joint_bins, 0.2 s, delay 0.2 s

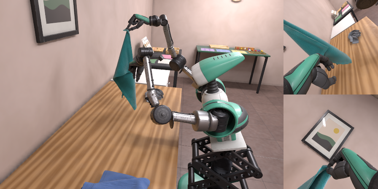R joints 136 15 -41 58 45 -74 21, 653 -102 1413, 72 16 -67, 65 14 74, 0, tips 14 37 125, 17 51 126, 7 45 63, -10 43 56, -22 41 51. L joints 109 18 -33 83 77 -103 -8, 560 47 1144, 17 -5 -98, -44 89 -12, 24, tips 15 -27 124, 24 -66 125, 6 -67 125, -10 -40 66, -22 -39 59. Torso joints 121. Base. Camera 298 1209 1540, 18 -90 -39, -98 -21 3

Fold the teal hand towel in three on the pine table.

128 128 128 128 128 128 128 0 128 128 128 128 128 128 128 128 128 128 128 128 128 128 128 129 126 124 135 123 134 115 65 128 128 128 128 128 128 128 128 128 128 128 128 128 128 128 128 128 128 128
